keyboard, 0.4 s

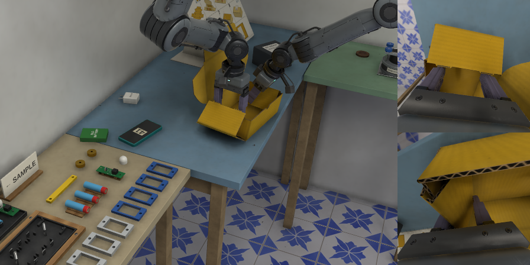R 223 874 1589, -38 89 27, -54 3 -84, 40. L 129 821 1410, 0 100 0, -84 0 55, 75. Base. Camera 913, 2 54 84, 100 -4 0

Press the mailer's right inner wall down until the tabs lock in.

R> x1 L> f4 x6
